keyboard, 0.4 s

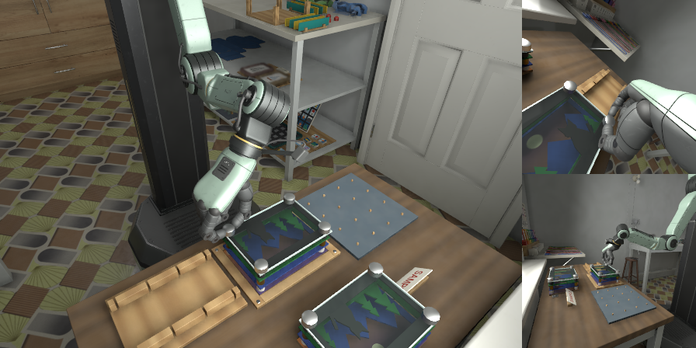R -63 515 478, 0 100 0, -71 0 -70, 8, tips 22 37 129, 24 75 131, 8 53 84, -13 50 75. Base. Camera 1304, 0 61 79, 100 -1 0

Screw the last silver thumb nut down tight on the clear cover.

> z5 thumb -8 -1 0 index 8 3 0
